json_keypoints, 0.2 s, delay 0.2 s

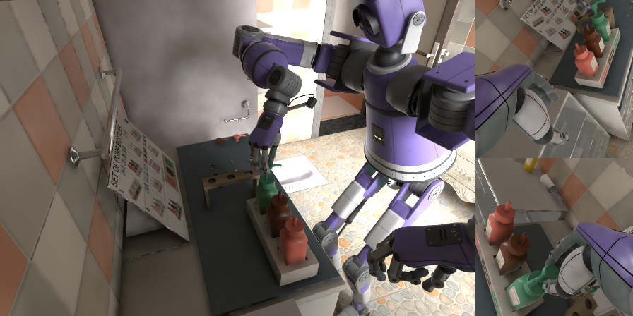R 443 2 1034, 2 1 -100, 86 51 2, 20, tips 14 27 124, 23 61 126, 6 63 125, -11 43 55. L 413 405 1067, 0 0 -100, -68 74 0, 50, tips 15 -14 124, 23 -79 125, 6 -80 125, -10 -40 66. Base. Camera 744 548 1497, -30 -76 -57, -92 40 -5
{"right": {"points": [441.2, 1.0, 1153.7, 425.9, -7.9, 1033.3, 460.7, 12.4, 1034.1], "thumb": [14.1, 26.7, 124.4], "index": [23.5, 61.2, 125.6], "middle": [5.7, 62.8, 124.9], "ring": [-10.8, 43.3, 55.3]}, "left": {"points": [411.9, 404.8, 1186.9, 388.7, 430.5, 1066.8, 436.3, 378.8, 1067.1], "thumb": [15.1, -14.1, 124.4], "index": [23.3, -79.1, 125.2], "middle": [6.1, -79.7, 125.5], "ring": [-9.8, -40.5, 65.8]}, "base": [0.0, 0.0, 0.000]}

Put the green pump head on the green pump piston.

{"right": {"points": [441.5, 1.1, 1155.8, 432.0, -4.5, 1035.6, 454.3, 8.5, 1036.0], "thumb": [15.4, 46.0, 119.1], "index": [21.9, 52.3, 122.6], "middle": [5.6, 54.6, 122.0], "ring": [-10.3, 42.9, 55.7]}, "left": {"points": [412.5, 404.6, 1186.9, 389.2, 430.4, 1066.8, 436.8, 378.7, 1067.0], "thumb": [15.6, -14.3, 124.4], "index": [23.3, -79.0, 125.2], "middle": [5.7, -79.9, 125.5]}, "base": [-0.1, -0.1, 0.000]}
